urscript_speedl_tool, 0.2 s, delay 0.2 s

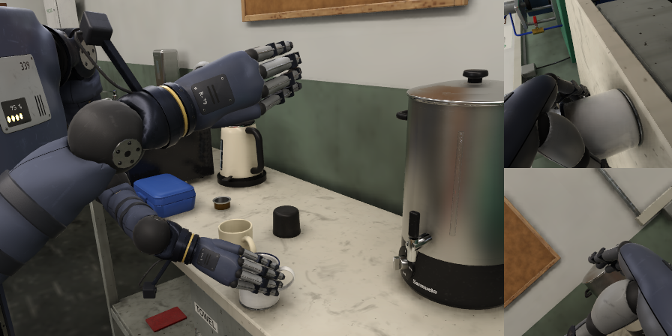R -12 50 595, 20 -1 98, 94 -29 -20, 96, tips 15 -12 123, 21 106 124, 4 106 125, -13 107 122, -28 104 102. L -19 478 788, 69 51 52, -61 0 79, 96, tips 16 12 123, 21 -105 125, 4 -106 125, -12 -107 122, -27 -103 103. Camera 531, -2 30 95, 100 6 0

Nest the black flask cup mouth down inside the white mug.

speedl(in_tool([0.000, 0.000, 0.000, 0.00, 0.00, 0.00]), a=5) # right
rq_move(0) # right
set_thumb([0.000, 0.000, 0.000]) # right
set_index([0.000, 0.000, 0.000]) # right
set_middle([0.000, 0.000, 0.000]) # right
set_ring([0.000, 0.000, 0.000]) # right
set_little([0.000, 0.000, 0.000]) # right
speedl(in_tool([-0.092, 0.001, -0.051, 0.00, 0.00, 0.00]), a=5) # left
rq_move(0) # left
set_thumb([0.000, 0.000, 0.000]) # left
set_index([0.000, 0.000, 0.000]) # left
set_middle([0.000, 0.000, 0.000]) # left
set_ring([0.000, 0.000, 0.000]) # left
set_little([0.000, 0.000, 0.000]) # left
